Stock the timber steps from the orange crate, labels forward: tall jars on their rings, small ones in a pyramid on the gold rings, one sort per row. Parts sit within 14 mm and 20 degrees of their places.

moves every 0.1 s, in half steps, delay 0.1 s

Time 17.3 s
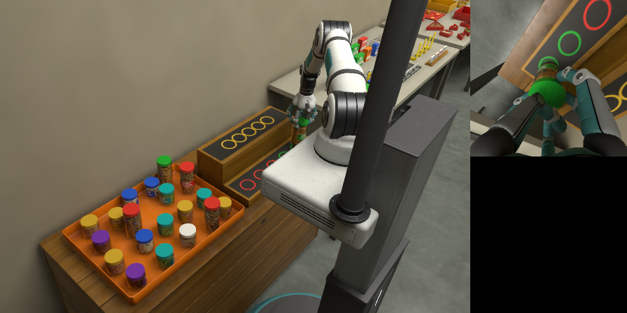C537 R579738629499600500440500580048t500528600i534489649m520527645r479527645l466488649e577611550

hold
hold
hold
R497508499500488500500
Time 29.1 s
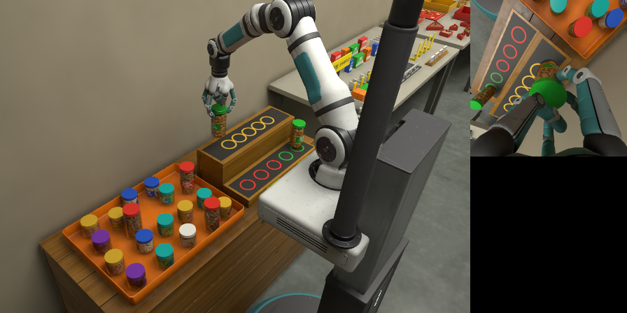C537 R492699587500600500440500580047t500528600i535488649m521527647r480527646l467487648e539584514

R619496541502426499500
R619500541502428499500
R618506539501430497500
R617512540501430497500
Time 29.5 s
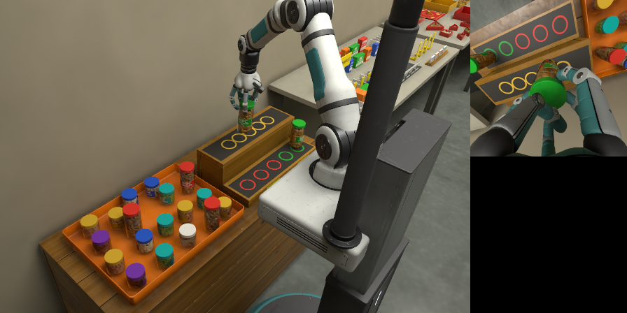C537 R518700596500600500407500536047t500528600i535488649m521527647r480527646l467487648e550581517

R617520540500430500500
R614530539500432500500
R610542537502434499500
R602554534502436499500
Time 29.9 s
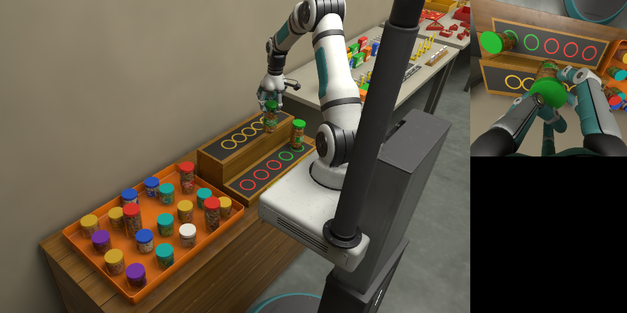C537 R544706605500600500401500484047t500528600i535488649m521527647r480527646l467487648e560583523

R589574528501438497500
R572590521502442499500
R544596512502448499500
R519592505502456499500
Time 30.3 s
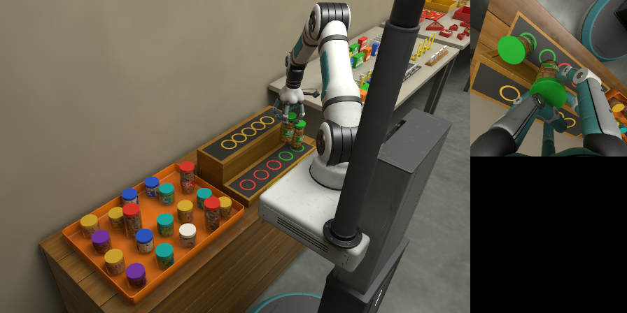C537 R562724611500600500418500442047t500528600i535488649m521527647r480527646l467487648e568593533

R503570498502468499500
R501544497502480499500
R500518496502490499500
R500502496
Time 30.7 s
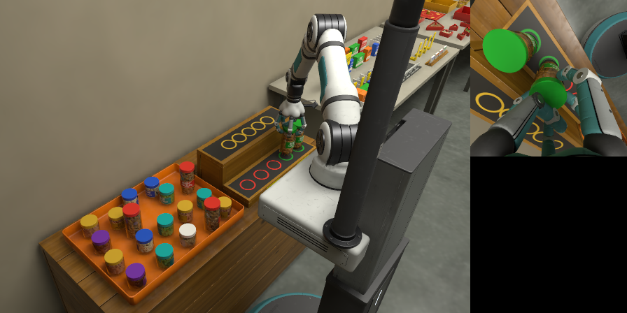C537 R564738612500600500433500426047t500528600i535488649m521527647r480527646l467487648e569603539

hold
hold
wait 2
R498496497
R497496495
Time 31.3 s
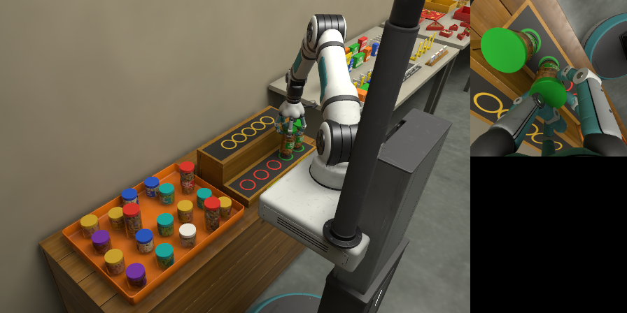C537 R564738612500600501433501426047t500528600i535488649m521527647r480527646l467487648e569603540

hold
hold
hold
R499506498500496500500
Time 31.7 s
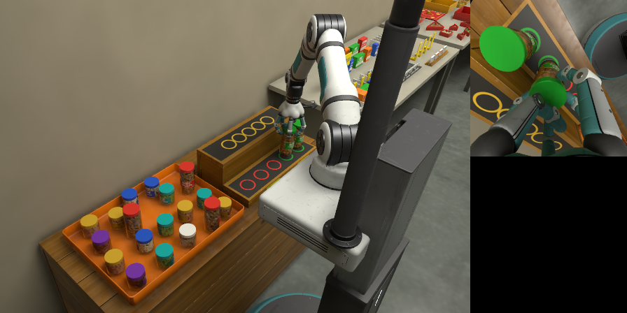C537 R563738611500600501433501426047t500528600i535488649m521527647r480527646l467487648e569603540

R497516499498494501500
R499518498498496501500
R501510497
R501502497
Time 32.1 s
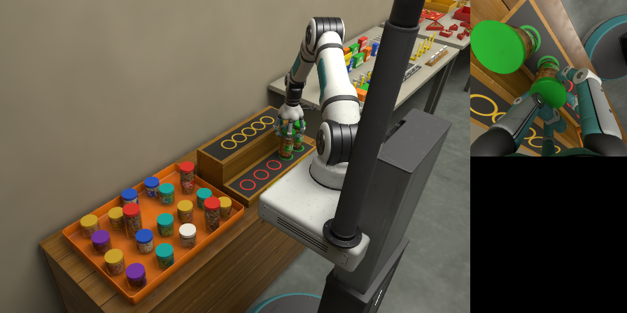C537 R563742612500600499435499424047t500528600i535488649m521527647r480527646l467487648e568606541

hold
hold
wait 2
Ri510497500m507509500r493509500l489496500
Ri512496500m506508499r494508499
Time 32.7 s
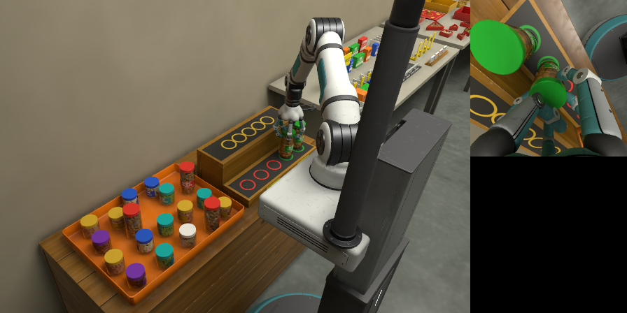C537 R563742612500600500435500424047t500528600i535488649m521527647r480527646l467487648e568606541

Rl490497499
Rm505507500r495507500l492498500
Ri500501499m501503500r498504501l498501499
Ri497502499m500502501r499502501
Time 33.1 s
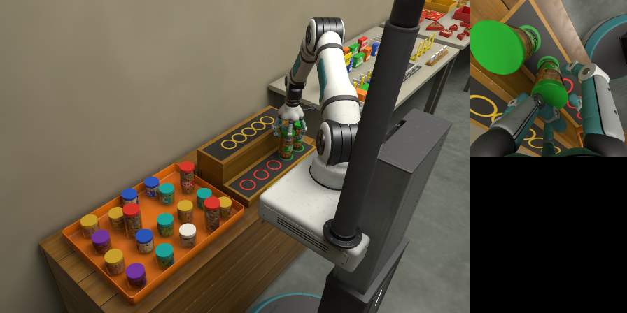C537 R563742612500600500435500424062t500528600i546484649m528536646r473536646l456484648e568606541

Rl502502499
Ri498501499l501501499
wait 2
R499474498
R495450496500502500500m499500500
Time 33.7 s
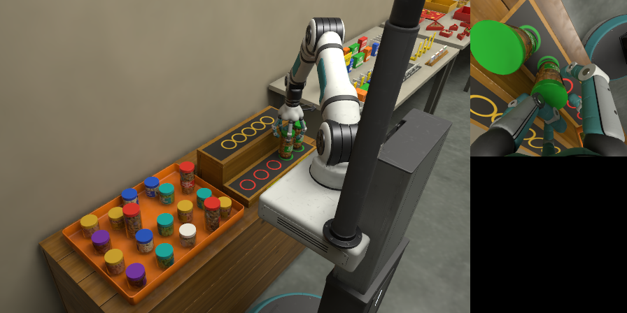C537 R563742612500600500435500424063t500528600i542486647m527537647r473537646l457486647e568606541

R478442485500508500500
R455448473500512500500
R430458461500516500500
R413470452500520500500
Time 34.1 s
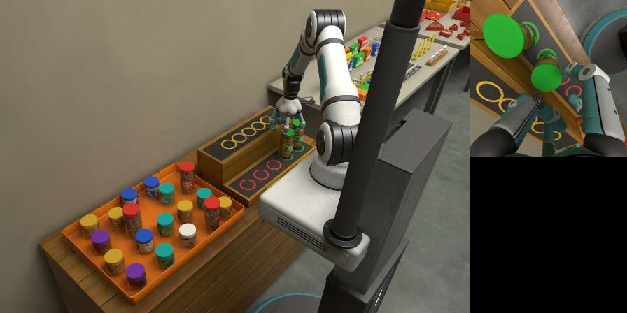C537 R558731609500600500431500427063t500528600i542486647m526537647r473537646l457486647e566598536

R405482450500522500500
R404490448500522500500
R404494448498524501500
R404498448499524503500
